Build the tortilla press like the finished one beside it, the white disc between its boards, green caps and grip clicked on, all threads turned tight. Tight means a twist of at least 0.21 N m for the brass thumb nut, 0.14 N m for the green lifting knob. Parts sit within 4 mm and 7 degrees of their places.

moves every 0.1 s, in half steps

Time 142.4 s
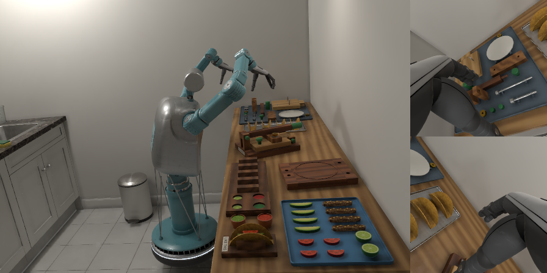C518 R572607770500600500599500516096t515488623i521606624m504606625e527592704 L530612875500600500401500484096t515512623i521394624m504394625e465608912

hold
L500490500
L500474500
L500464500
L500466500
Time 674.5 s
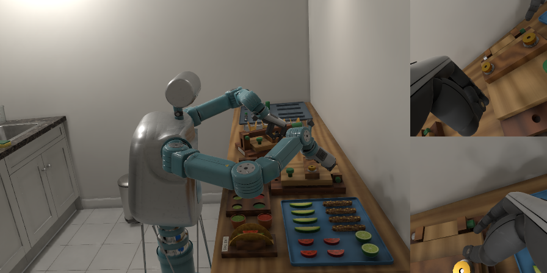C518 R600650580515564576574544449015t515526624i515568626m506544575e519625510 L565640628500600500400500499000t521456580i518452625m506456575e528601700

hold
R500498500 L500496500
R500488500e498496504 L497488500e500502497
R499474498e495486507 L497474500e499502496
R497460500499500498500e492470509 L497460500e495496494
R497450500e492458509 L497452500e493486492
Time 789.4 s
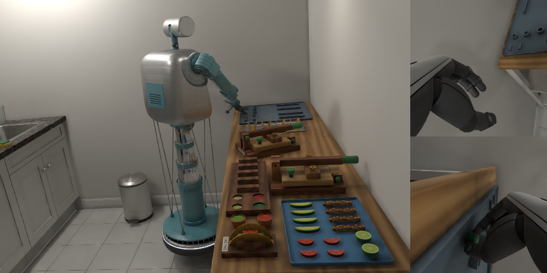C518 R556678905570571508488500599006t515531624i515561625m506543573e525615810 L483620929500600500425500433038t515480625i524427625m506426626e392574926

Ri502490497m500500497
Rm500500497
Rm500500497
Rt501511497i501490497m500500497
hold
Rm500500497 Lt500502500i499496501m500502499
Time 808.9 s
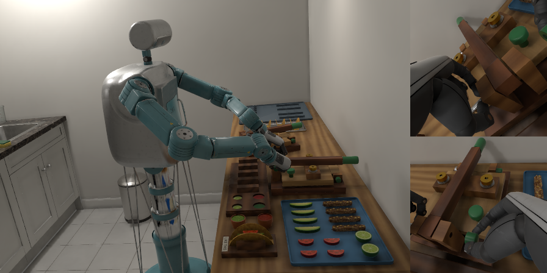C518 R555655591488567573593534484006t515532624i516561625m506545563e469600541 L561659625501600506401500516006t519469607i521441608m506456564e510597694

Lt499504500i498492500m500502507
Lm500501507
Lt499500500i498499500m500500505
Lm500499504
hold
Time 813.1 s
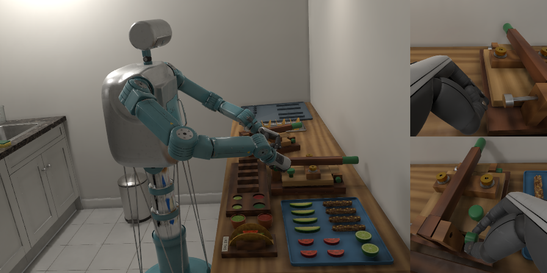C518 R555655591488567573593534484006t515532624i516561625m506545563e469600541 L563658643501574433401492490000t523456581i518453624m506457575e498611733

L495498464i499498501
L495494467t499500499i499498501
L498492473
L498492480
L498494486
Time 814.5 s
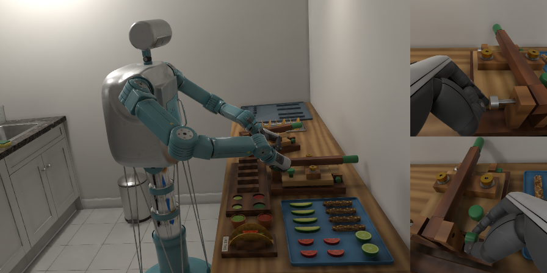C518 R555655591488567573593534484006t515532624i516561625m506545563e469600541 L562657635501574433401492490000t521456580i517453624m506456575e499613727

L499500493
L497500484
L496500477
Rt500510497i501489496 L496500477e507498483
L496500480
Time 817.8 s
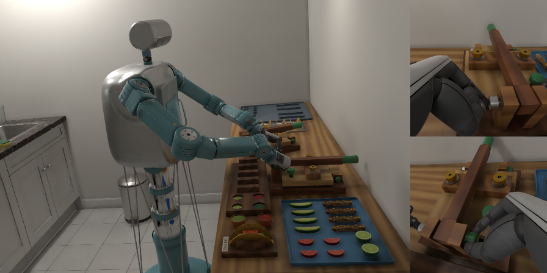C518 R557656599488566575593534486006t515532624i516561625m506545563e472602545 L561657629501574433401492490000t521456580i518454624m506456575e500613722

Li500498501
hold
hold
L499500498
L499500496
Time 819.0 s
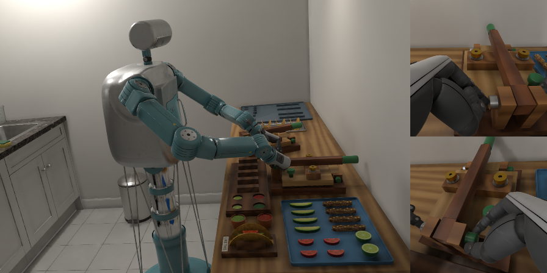C518 R557657599488566574593534486006t515532624i516561625m506545563e472602545 L561657628501574433401493490000t521456580i518452625m506456575e500613721

L497500497
hold
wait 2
Rt501506499i501495499
Rt501500500i500499500
Rt500499500i500501500
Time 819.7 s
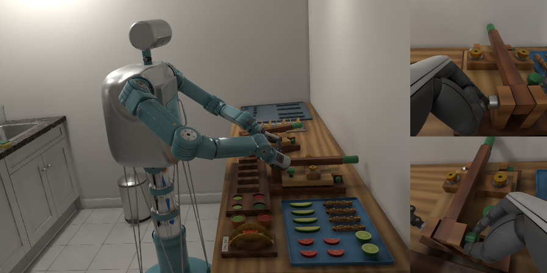C518 R557656599488566574593534486007t515531624i516562625m506545563e472602545 L560657627502574433401492489000t521456580i517451625m506456575e500613721

Rt500498500i500501500 Li500501500
Rt500498500i500502500
Rt500498500i500502500 Li500501500
hold
Rt500498500i499502500m500501503
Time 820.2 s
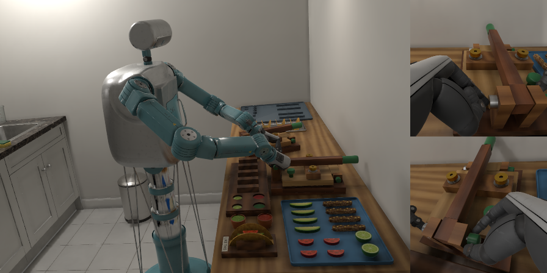C518 R557656599487565575593534486011t515528624i516564625m506545563e472602545 L560657627501574433401492490000t521456580i517453624m506456575e500613721

Rm500498507
Ri499502500m500499509
hold
Rm500501505
Rm500500502
Rm500500502
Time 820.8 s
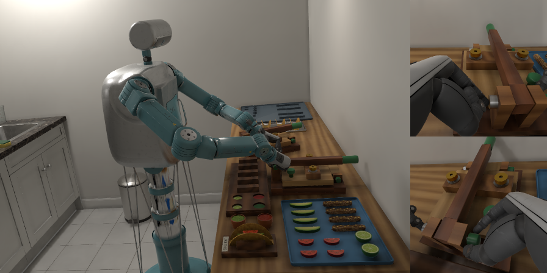C518 R557656599487566575593534486013t515527624i515567625m506543573e472602545 L560657627501574433401492490000t521456580i517454624m506456575e500613721

hold
R503488497 L500490506
R510468494 L499476517
R512446495499496498500 L484460522
R507430502496488493500e511466485 L459450520
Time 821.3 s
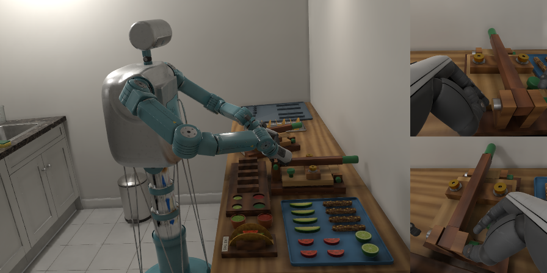C518 R558648599487566574594533487013t515527624i515567625m506543574e473600544 L558650630502574433401493489000t521456580i517454624m506456575e500612725

R504438507492472485500 L440444513
R502466514486456478500 L437444510e495492534
R502490520483444472500 L446454508
R503498521484442469500 L460466506
R502498520484442469500 L476480503
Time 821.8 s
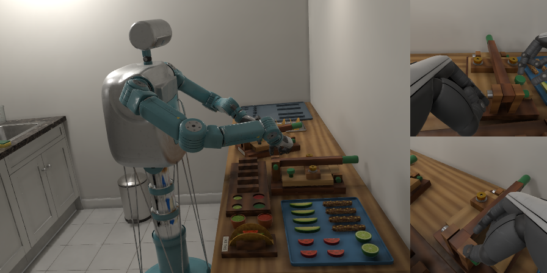C518 R558642602475579555596512527013t515527624i515567625m506543574e478596547 L544638633502574433401493489000t521456580i517454624m506456575e498611732

R499498520482442470500 L490492501
R499498520482440470500 L497498500
R500498521481440469500
R497496521481442469500
R496498520482442470500
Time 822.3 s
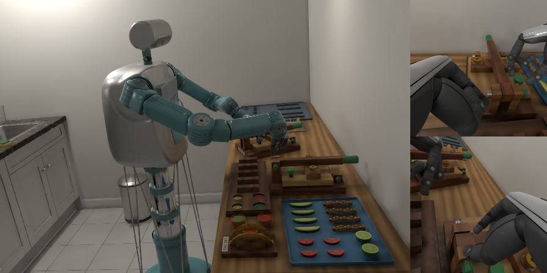C518 R558642606477594527569497572013t515527624i515567625m506543574e485594556 L543638633502574433401492489000t521456580i517454624m506456575e498611733

R496498520484440469500
R497500521484440469500
R496498520482444470500e520482523
R495500518482446470500e517482517
R496504514487456476500
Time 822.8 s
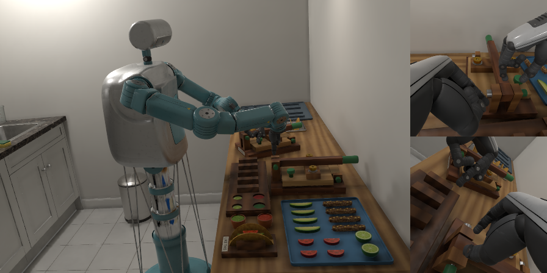C518 R558642611495600504523498597013t515527624i515567625m506543574e490590563 L543638633501574433401493490000t521456580i517454624m506456575e498611733

R498514510492472485500
R498516504495486494500
R498510501497494497500
hold
hold
hold
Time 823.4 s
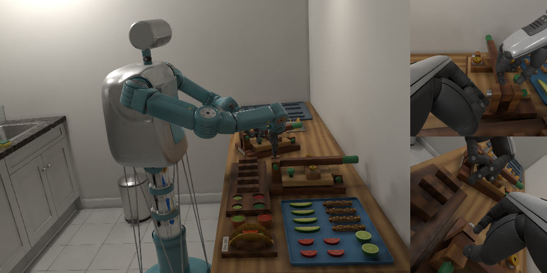C518 R557645611500600500513500599013t515527624i515567625m506543574e491591565 L543638633501574433401492490000t521456580i517454624m506456575e498611733

hold
hold
L501500502
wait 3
Rt500498500i500503500m500500501
Rt500484502i500520500m499503510
Rt499462498i500538495m498527535
Rt500447488i503553485m497565539
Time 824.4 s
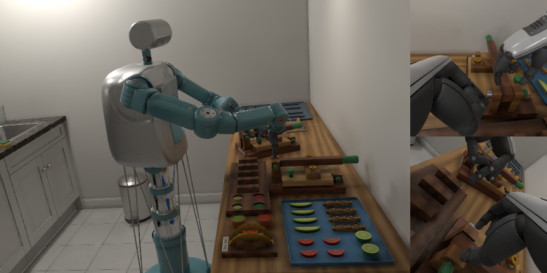C518 R557645611500600500513500599038t515513626i515585625m505547587e491591565 L544638633501574433401492490000t521456580i517454624m506456575e498611733

Rt500452481i503544482m499580523
Rt500470482i504527485m500560502
Rt500487489i504511492m501530493
Rm500512495
Rm500506497
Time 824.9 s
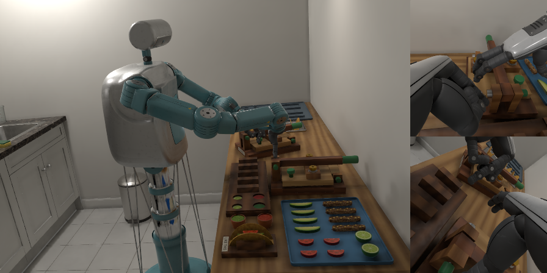C518 R557645611500600500513500599096t515464607i521629607m504627610e491591565 L544638633501574433401492490000t521456580i517454624m506456575e498611733

R500508500t500504505i501495505m500495505
R500522500498502501500t500511509i500489510m500488510
R500532500t500511509m500488510
R500534500t500510507i500488509m500488508
R500532500t500507504i500493505m500494504
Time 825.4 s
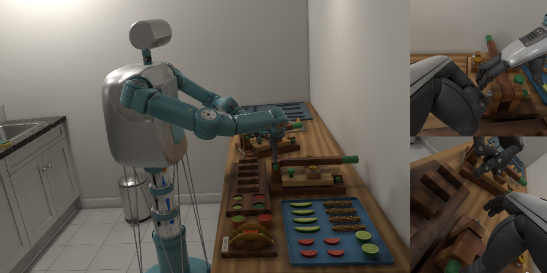C518 R557650611499600500514500599096t515475616i521619617m504617619e491593567 L544638633501574433401492490000t521456580i517454624m506456575e498611733

R500528500i500493504m500495503
R500524500t500504502
R500520500t500501501i500497501
R500514500t500498498i500495502m500497501
R500508500t500497499i500500501m500499500
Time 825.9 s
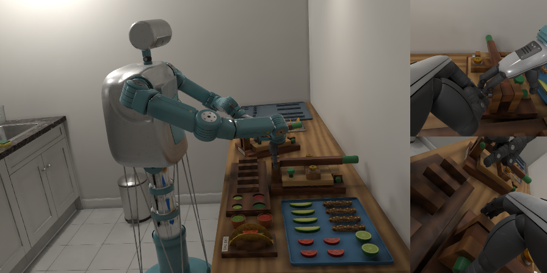C518 R557656611500600500514500599096t515480619i521611621m504612622e491595569 L544638633501574433401492490000t521456580i517454624m506456575e498611733

R500502500t500499499i500501500
Rt500505502i500499500m500499500
Rt500504502i500500499m500501500
Rt500503502i500495503m500496503
Rt500503503i500498502
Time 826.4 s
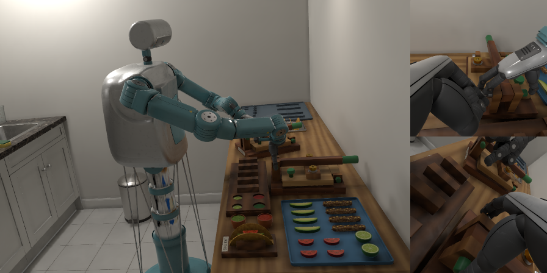C518 R557657611500600500514500599096t515482620i521610622m504611623e491595569 L544638633501574433401492490000t521456580i517454624m506456575e498611733

Rt500505503i500496503m500495503
Rt500506503i500499501m500494501
Rt501503501m500494500
Rm500500499
Rt500516504i500489503m500497500
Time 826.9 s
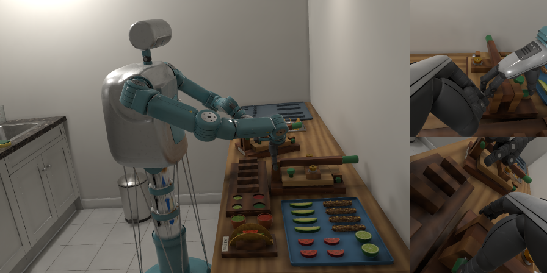C518 R557656611500600500514500599096t515484622i521608623m504605625e491595569 L544638633501574433401492490000t521456580i517454624m506456575e498611733

Rt500537506i499477505m500490501
Rt501558501i499464505m500481501
Rt502561498i498467503m501475501
Rt502564496i498469501m501472499
Ri498471501
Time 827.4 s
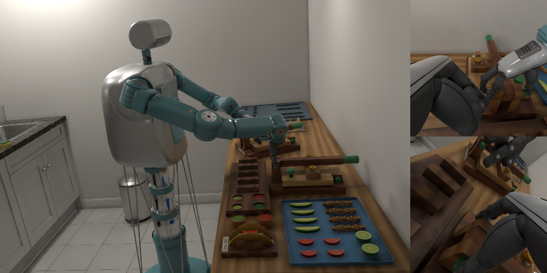C518 R557656612500600500514500599095t515488623i522594628m503603625e491595569 L544638633502574433401493490000t521456580i517454624m506456575e498611733

Rt503566496i498473500m501475499
Rt503566497i498475500
hold
hold
Rm502476500
Rt502566497
hold
Ri498476501
hold
hold
hold
hold
Rm502475500
hold
hold
Ri497477501
hold
Rt503567496
hold
hold
hold
hold
hold
Ri497478501m502474500
hold
hold
Rm502474499
hold
hold
hold
hold
Ri497479501
hold
Rm502473499
hold
hold
hold
Ri497478501
hold
hold
hold
hold
hold
Rt503568496
Rm503473500
hold
hold
hold
Rm502472499
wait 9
Rt503568495
hold
Rt502562498i498481501m502475500
Rt500528505i499492501m501489501
Rt500499500i500501500m500500501
